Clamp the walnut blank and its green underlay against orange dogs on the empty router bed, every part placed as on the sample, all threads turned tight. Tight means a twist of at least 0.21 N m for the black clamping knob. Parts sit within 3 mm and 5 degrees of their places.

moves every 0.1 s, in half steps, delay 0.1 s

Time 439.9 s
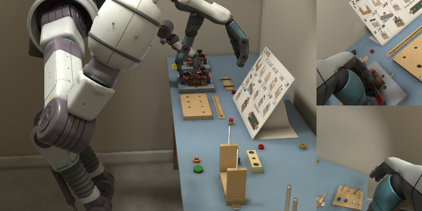C526 R534587504500600500597500476119t521486652i530630654m506630655e444622485 L534701781500600500401500515037t521471653i534414655m509413655e397641809

hold
hold
L500498498
hold
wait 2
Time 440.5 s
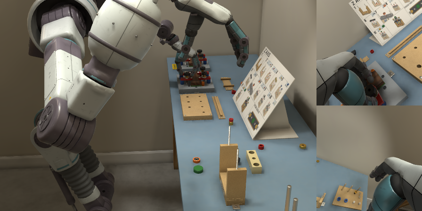C526 R534587504500600500597500476119t521486652i530630654m506630655e444622485 L534700781500600500401500515037t521471653i534414655m509413655e397641809

Lt500497500i500503500m500503500
Lt500495500i500505500m500505500
Lt500495500m500505500
Lt500495500i500505500m500505500
Lt500500499i500505500m500505500
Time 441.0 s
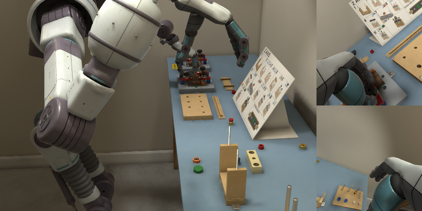C526 R534587504500600500597500476119t521486652i530630654m506630655e444622485 L534700781500600500401500515027t521467654i534419655m509419655e397641809

Lt500501500i500505500m500505500
Lt500495499i499501499m500502499
Lt501484496i499505498m500505497
Lt502475493i498509497m499509496
